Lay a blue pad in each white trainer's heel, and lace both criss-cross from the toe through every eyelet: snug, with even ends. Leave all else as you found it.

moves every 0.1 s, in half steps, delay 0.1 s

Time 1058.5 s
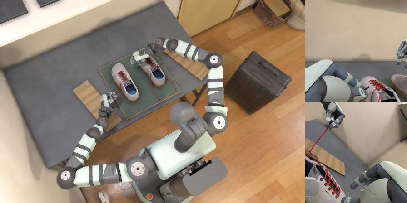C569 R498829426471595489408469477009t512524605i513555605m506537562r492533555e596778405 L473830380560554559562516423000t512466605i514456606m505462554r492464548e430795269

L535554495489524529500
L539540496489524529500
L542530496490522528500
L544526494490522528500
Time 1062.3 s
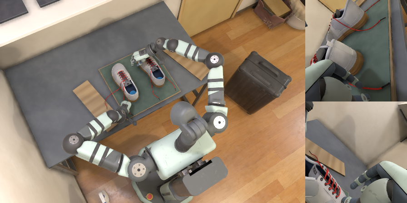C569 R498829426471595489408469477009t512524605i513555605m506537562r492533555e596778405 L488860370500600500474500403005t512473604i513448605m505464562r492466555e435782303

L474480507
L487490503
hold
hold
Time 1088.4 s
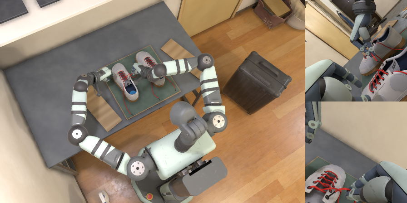C569 R495838417464593499463487592000t511536605i514543605m506537556r492535550e585781406 L465830407524595519434531432009t513476604i513446606m505463563r492466556e438788313

R501504496
R499506494
R499506494e496514502
hold
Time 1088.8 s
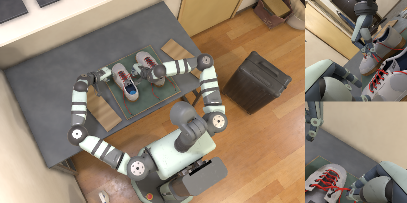C569 R495840416464593499463487592000t511536605i514543605m506537556r492535550e584782406 L465830407524595519434531432009t513476604i513446606m505463563r492466556e438788313

hold
hold
hold
hold
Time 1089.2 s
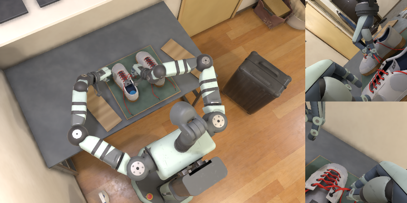C569 R495840416464593499463487592000t511536605i514543605m506537556r492535550e584783406 L465830407524595519434531432009t513476604i513446606m505463563r492466556e438788313

R503500500502494501500
R503502503504488501500
R505506507507480501500
R502506510510470500500
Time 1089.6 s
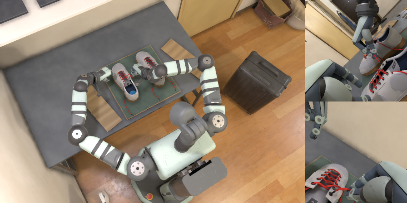C569 R495841417464593499458485589000t511536605i514543605m506537556r492535550e586784406 L465830407524595519434531432009t513476604i513446606m505463563r492466556e438788313

R501508511512464502500
R501510511513464503500
R501510508513464503500
R498510506512464502500
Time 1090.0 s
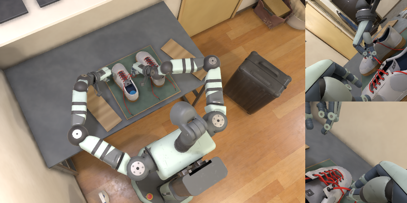C569 R495843419463593498438477575000t511536605i514543605m506537556r492535550e595787407 L465830407524595519434531432009t513476604i513446606m505463563r492466556e438788313

R497510503510468500500
R496508499509476502500
R495504493506486502500
R495502488502494501500
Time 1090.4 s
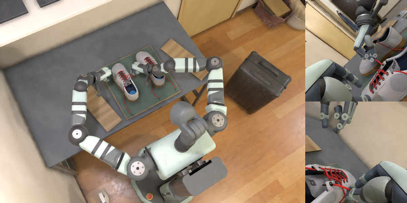C569 R494845420463593497424472559000t511536605i514543605m506537556r492535550e599790408 L465830407524595519434531432009t513476604i513446606m505463563r492466556e438788313

R494502485498500499500
R496502486494506501500
R499500489490514502500e492508501
R504502493485524503500e492512501
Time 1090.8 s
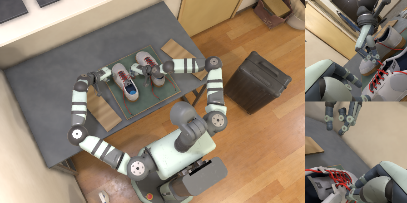C569 R493845417463593495425473561000t511536605i514543605m506537556r492535550e598791408 L465830407524595519434531432009t513476604i513446606m505463563r492466556e438788313

R506502492483530502500
R506500492486530499500
R505498494491524498500
R503496497494516498500
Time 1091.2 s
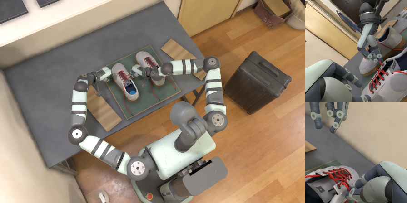C569 R493846416461592493437479575000t511536605i514543605m506537556r492535550e596791408 L465830407524595519434531432009t513476604i513446606m505463563r492466556e438788313

R503498497498508499500
hold
R503500500
hold
R503498500500502500500
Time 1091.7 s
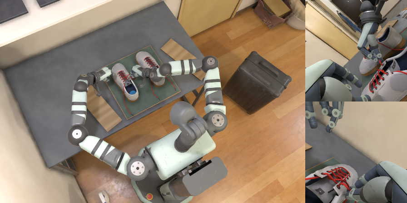C569 R494846416461592494443481580000t511536605i514543605m506537556r492535550e594790408 L465830407524595519434531432009t513476604i513446606m505463563r492466556e438788313

R506500499500506497500
R508500499498508496500
R513502500497512495500
R516504503497514495500
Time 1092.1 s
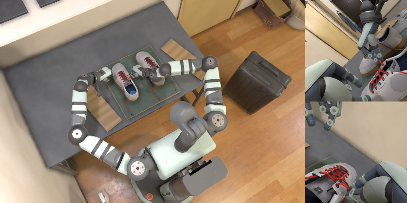C569 R494846416462592495445482582000t511536605i514543605m506537556r492535550e593789408 L465830407524595519434531432009t513476604i513446606m505463563r492466556e438788313

R516502503499514494500
R513502503499510494500
R507500501500506497500
hold
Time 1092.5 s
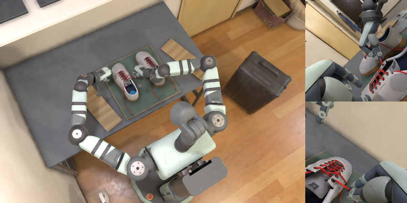C569 R497847417465594496452486587000t511536605i514543605m506537556r492535550e591788407 L465830407524595519434531432009t513476604i513446606m505463563r492466556e438788313

hold
hold
R497498495
R492498491
R489496491499498502500
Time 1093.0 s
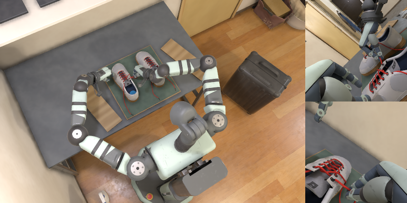C569 R497847417466594497453486587000t511536605i514543605m506537556r492535550e590788407 L465830407524595519434531432009t513476604i513446606m505463563r492466556e438788313

R491494492499496504500
R492494494498496506500
R494494495499496504500
hold
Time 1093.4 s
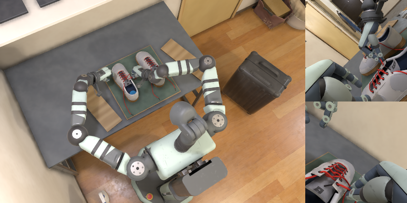C569 R495846416464593495452486587000t511536605i514543605m506537556r492535550e589788407 L465830407524595519434531432009t513476604i513446606m505463563r492466556e438788313

hold
hold
hold
R500498497502496501500
R497498497503492503500
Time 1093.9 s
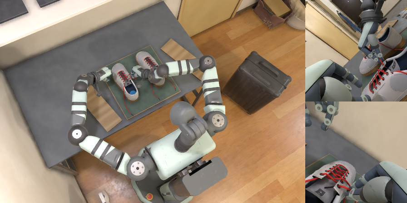C569 R494846415463593495451486586000t511536605i514543605m506537556r492535550e589788407 L465830407524595519434531432009t513476604i513446606m505463563r492466556e438788313

R496498499503490503500
R497496500503492503500
hold
hold
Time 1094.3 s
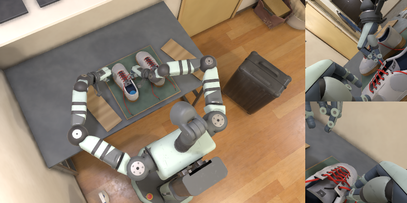C569 R493846415462592494447484583000t511536605i514543605m506537556r492535550e591789407 L465830407524595519434531432009t513476604i513446606m505463563r492466556e438788313

hold
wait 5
Rt502509497
Rt502503499i500498499m500500502r500499502
Rt502495499i499506500r500499504
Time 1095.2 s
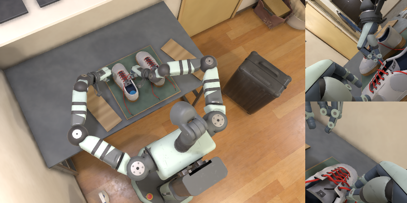C569 R493846415462592494446483583000t511536605i514543605m506537556r492535550e591789407 L465830407524595519434531432009t513476604i513446606m505463563r492466556e438788313

R501498498500498500500t502491499i499509500m500500506r500499505
Rt502490499i499510500r500499504
Rt500493500i499506500m500500502
Rt500497500m500500502
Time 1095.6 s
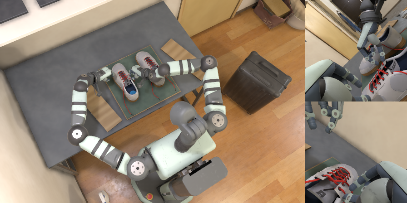C569 R493846415462592494445483582003t513528604i513551605m506537561r492534555e591789407 L465830407524595519434531432009t513476604i513446606m505463563r492466556e438788313

hold
R503496497
R504488498
R506480499
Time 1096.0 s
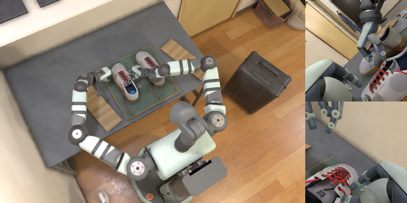C569 R493845415462592494445483582005t513526604i513553605m506537563r492533555e591789407 L465830407524595519434531432009t513476604i513446606m505463563r492466556e438788313

R507476498
R504476495502502494500
R495480491504504485500e462476492
R487484484508504478500e433470486
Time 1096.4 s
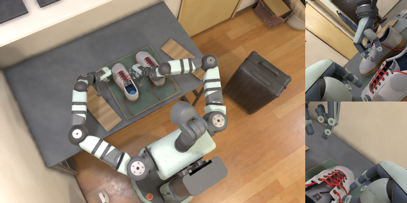C569 R494841415464593495446484582005t513526604i513553605m506537563r492533555e592785407 L465830407524595519434531432009t513476604i513446606m505463563r492466556e438788313

R481488479511506471500e417466478
R479490478514508467500e403460467
R478492477514508467500e399454456
R479494478514508467500e404448444 L503498497
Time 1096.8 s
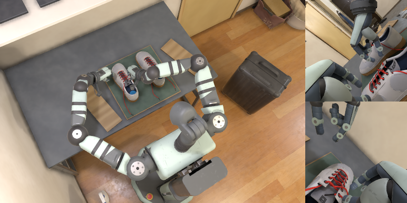C569 R490839412484599504447488584006t513526604i513553605m506537563r492533555e576778403 L465830407524595519434531432009t513476604i513446606m505463563r492466556e438788313

R481494479513506469500e409454438
R486498483512506473500e423470442
R490504490507504482500e448484457
R497510495505502491500e471496476
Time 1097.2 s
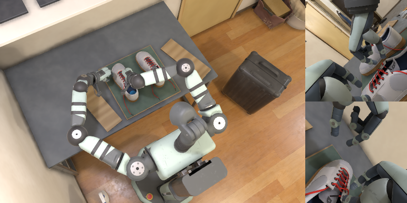C569 R487839408505599512448492585006t513526604i513553605m506537563r492533555e558769391 L465830407524595519434531432009t513476604i513446606m505463563r492466556e438788313

hold
hold
hold
hold
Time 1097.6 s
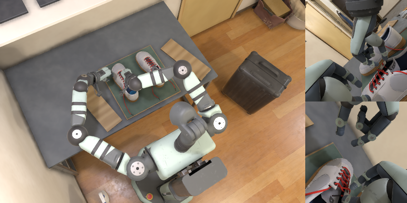C569 R487840408508599513449492585006t513526604i513553605m506537563r492533555e554768388 L465830407524595519434531432009t513476604i513446606m505463563r492466556e438788313

R500502497501498496500t500502500i500498500
R500504497505498491500t500504499i500497499m500500499e481494482
R498508496508494484500t500506499i501495499m500500497r500500498e467488465
R498508493513492477500t500499500i500500501m499500500r500501500e459488453
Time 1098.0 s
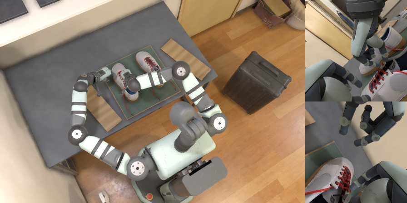C569 R486841408512598515447493585002t513529604i513550605m506537562r492533555e552767386 L465830407524595519434531432009t513476604i513446606m505463563r492466556e438788313

R498512493516490472500t500502499i500498499m499500500e451496446
R497512495516490472500t500498501i500501501m500500501r500500501
R498514496513492475500
R501516498510494482500i500501501
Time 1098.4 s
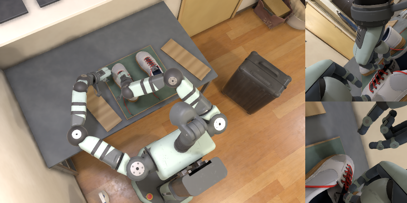C569 R486843407527593526441495581000t513530604i513549605m505537562r492534555e543766377 L465830407524595519434531432009t513476604i513446606m505463563r492466556e438788313

R505516504506496489500
R506514508
R504512508
R501508508
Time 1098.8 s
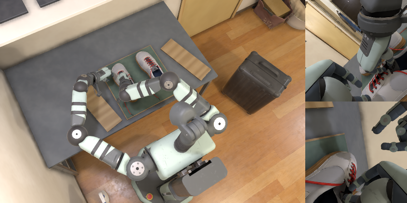C569 R486847408535588531438497578002t513528605i513550606m505537562r492534555e539769374 L465830407524595519434531432009t513476604i513446606m505463563r492466556e438788313

R502508507
R506510505
R509512502
R509510502
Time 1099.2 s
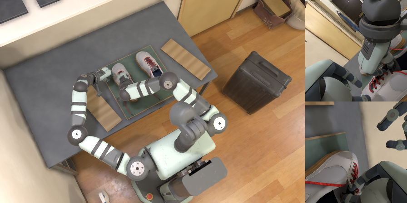C569 R486849410535588531438497578002t513528605i513550606m505537562r492534555e539770374 L465830407524595519434531432009t513476604i513446606m505463563r492466556e438788313

hold
hold
R503500500
hold
hold
hold
R504498498
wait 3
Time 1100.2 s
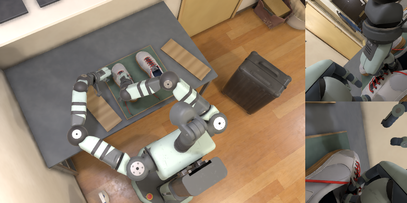C569 R487850410535589531438497578002t513528605i513550606m505537562r492534555e539771375 L465830407524595519434531432009t513476604i513446606m505463563r492466556e438788313

Rt500504500i500496500
R504500501t500506500i501494500
Rt500506500i501494500
Rt500506500i501493499
Rt500506500i501493498
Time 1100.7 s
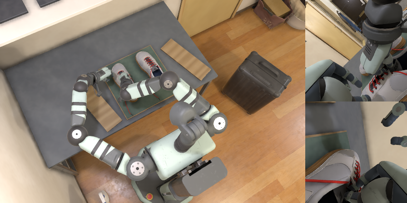C569 R487850410535589531438497579000t513533605i514545606m505537562r492534555e539771375 L465830407524595519434531432009t513476604i513446606m505463563r492466556e438788313

Rt500507499
Rt500505498
Rt501511496i502489496m500500498r500500498
R503498497497500503500m500500497
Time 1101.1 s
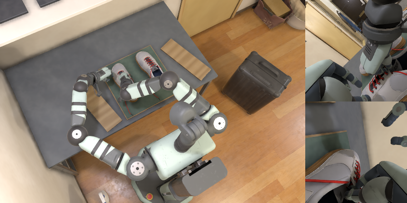C569 R487850410535589531438497579000t513535605i514543606m505537562r492534555e539771375 L465830407524595519434531432009t513476604i513446606m505463563r492466556e438788313

R503496497495498506500t501511497i501490496r500500497
R503492497491494511500m500500497
R500488497486490517500r500500498
R500486497481488523500m500500497r500500498
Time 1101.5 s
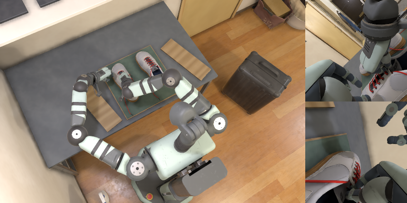C569 R487850410531591528437497577000t512536605i514543605m505537559r492534553e542769378 L465830407524595519434531432009t513476604i513446606m505463563r492466556e438788313

R503488497477488528500r500500498
R504488498476486529500m500500497r500500498
R504488498477486531500r500501498
R506488499477488531500
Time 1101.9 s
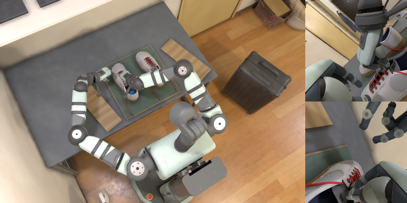C569 R486847409508599514430496571000t512536605i514543605m505537555r492534550e555766388 L465830407524595519434531432009t513476604i513446606m505463563r492466556e438788313

R504490498479490532500
R501490498480492533500m500501500r500501499
R501490498481494536500e571536543
R503488497481498536500e569540539
